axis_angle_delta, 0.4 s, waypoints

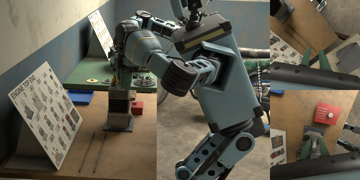R 441 -87 208, 0 0 -100, -91 -41 0, 24. L 390 332 315, 0 1 -100, -55 83 1, 25. Base. Camera 292 1693 760, 4 -95 -32, -100 -6 3

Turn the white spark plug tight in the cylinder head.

right position: 0.0 0.0 0.0; rotation: 0.00 0.00 1.00 53.6
left position: 0.0 0.0 0.1
base: 0.0 0.0 0.0
